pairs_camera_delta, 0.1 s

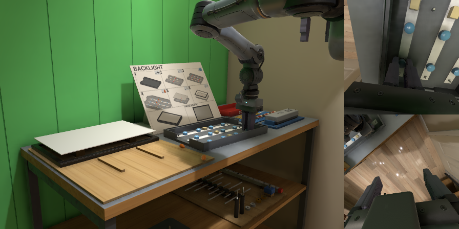R 490 -258 1008, 0 97 22, 95 -7 31, 94. L 302 53 1187, 0 97 23, -62 -18 76, 16. Base. Camera 342, 0 -97 -22

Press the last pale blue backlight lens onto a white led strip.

R: position x=+0 y=+0 z=+0 | L: position x=+0 y=+4 z=+1 rotation rx=+0.0 ry=-0.1 rz=+0.0 grip=-16 | base forward=+0 left=+0 turn_left=+0.0
